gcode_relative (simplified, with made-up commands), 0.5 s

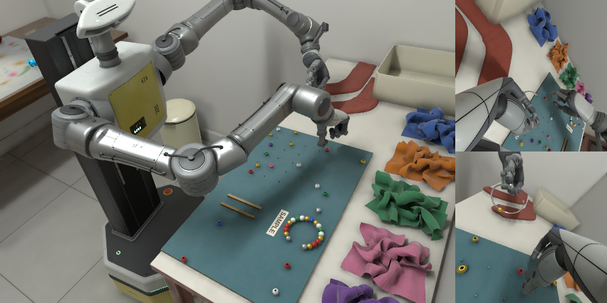R 705 160 55, 1 1 -100, 38 92 2, 10, tips 17 32 122, 18 70 123, 7 47 80, -11 43 71. L 603 308 139, 1 -98 -17, -58 -14 80, 1, tips 17 -39 134, 17 -63 135, 7 -49 68, -11 -47 60. Camera 888 -717 786, -41 64 -65, 89 45 -11

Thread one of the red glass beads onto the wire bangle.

T1 G91 G1 X-1.8 Y1.9 Z-33.4 A0.0 B0.0 C0.0 S10.7
T2 G91 G1 X0.0 Y0.0 Z0.0 A0.0 B0.0 C0.0 S0.0
